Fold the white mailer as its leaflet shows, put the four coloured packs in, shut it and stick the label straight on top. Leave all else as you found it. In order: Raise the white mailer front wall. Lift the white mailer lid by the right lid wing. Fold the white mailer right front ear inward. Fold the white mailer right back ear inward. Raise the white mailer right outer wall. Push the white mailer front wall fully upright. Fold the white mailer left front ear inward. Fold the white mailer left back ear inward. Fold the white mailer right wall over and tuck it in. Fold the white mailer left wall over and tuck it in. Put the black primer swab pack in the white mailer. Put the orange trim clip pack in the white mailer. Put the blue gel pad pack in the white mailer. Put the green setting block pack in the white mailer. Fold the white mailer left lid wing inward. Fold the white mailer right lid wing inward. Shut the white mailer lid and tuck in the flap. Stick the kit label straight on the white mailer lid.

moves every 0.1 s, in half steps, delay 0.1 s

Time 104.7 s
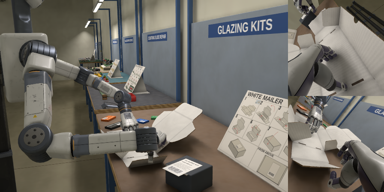C511 R505601496511587548518450585030t516516610i516579612m506543578r490540567l479539560e420571446 L476616573502600499469501595082t515502624i521406625m504405625r488404622l472404607e413543648

Rt498478508i505519505m499555536r497558550l493544546 Lm499491502
Rt500486502m500547517r499558527l492564525
Rt499495499m500526502r500539504l495549504
Rt499497499i501501500m500512499r500517498l499526493
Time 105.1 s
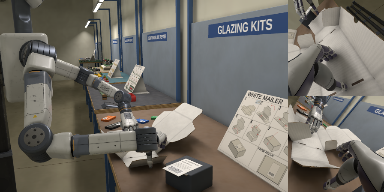C511 R505601496511587548518450585095t516490624i520605624m504595626r487589624l473577610e420571446 L476616573502600499469501595082t515502624i521406625m504405625r488404622l472404607e413543648

Rl500509496
R502500499511498499500r500503499l500505498
R493494499525492497500
R487490500534490497500
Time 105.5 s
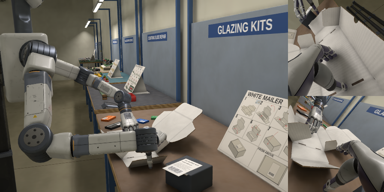C511 R505600496511585551517448584096t515488623i521605624m504606625r487606622l472604602e420571446 L476616573502600499469501595082t515502624i521406625m504405625r488404622l472404607e413543648

R486488502536490496500
R484496512531490496500
R482512528525492497500
R484526541517494499500
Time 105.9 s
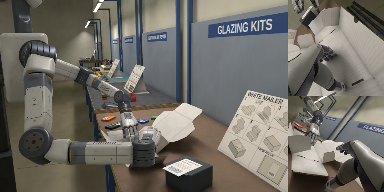C511 R500597497510570571509429569096t515487623i521605624m504607625r487607621l472603603e418576451 L476616573502600499469501595082t515502624i521406625m504405625r488404622l472404607e413543648

R489534547
R493536545 Lm498492502
R495534542
R496530539t500501500
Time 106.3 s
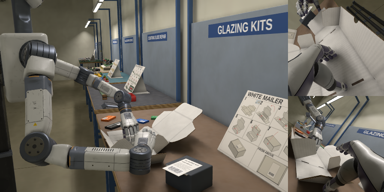C511 R495602507509564576506423564096t515487623i521605624m504607625r487607621l472603603e415580458 L476616573502600499469501595082t515502624i521406625m504405625r488404622l472404607e413543648

R497524535
R499512525
R503496512
R505484506
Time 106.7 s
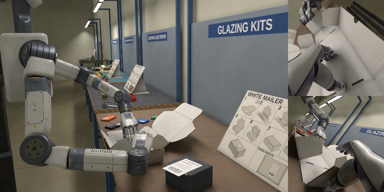C511 R493605514509565576506424564096t514486622i521605624m504607625r487607621l472603603e413583461 L476616573502600499469501595082t515502624i521406625m504405625r488404622l472404607e413543648

R505480506t502503501 Lt500484501
R505476511t503504501
R504476514e495496489
R503474516t503504501
